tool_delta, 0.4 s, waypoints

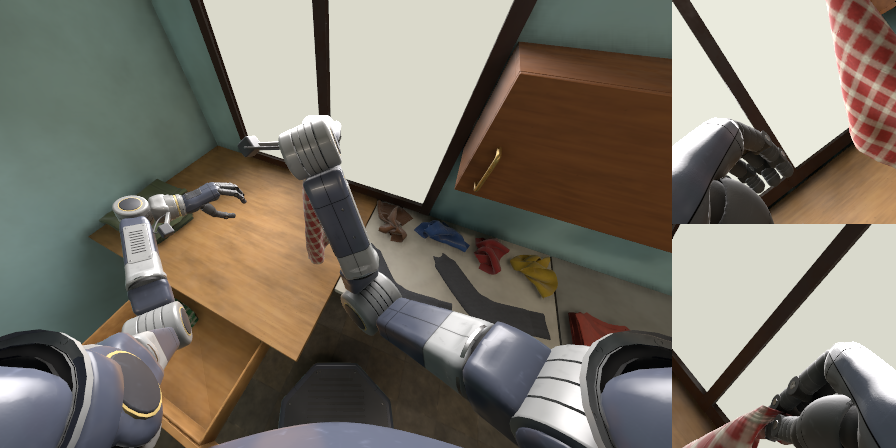R -46 315 454, 1 91 42, 0 -42 91, 0, tips 16 42 126, 23 52 126, 4 52 128, -13 47 121, -28 49 110. L -307 516 467, 52 81 28, -58 58 -57, 42, tips 15 -19 124, 21 -75 125, 4 -75 125, -12 -76 121, -28 -78 109. Base. Head 0 52. Camera 1528, 0 79 61, 100 0 0

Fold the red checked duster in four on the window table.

R500500500t504543478i495476488m501484491r500500500l500500500 L500500500500500500499t500500500i500500500m500500500r500500500
